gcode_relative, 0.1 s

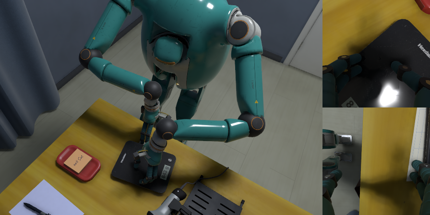R 327 61 10, 8 8 -99, 99 15 9, 121, tips 0 -70 145, 12 69 147, -12 68 147. L 523 136 38, 39 -16 -90, -51 -86 -7, 51, tips 0 35 146, 12 -34 147, -12 -33 147. Camera 875 361 963, -56 -27 -78, -51 85 7

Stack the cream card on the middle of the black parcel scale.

T1 G91 G1 X-0.6 Y0.5 Z0.1 A0.0 B0.0 C0.0 S106.3
T2 G91 G1 X0.0 Y0.0 Z0.0 A0.0 B0.0 C0.0 S50.3
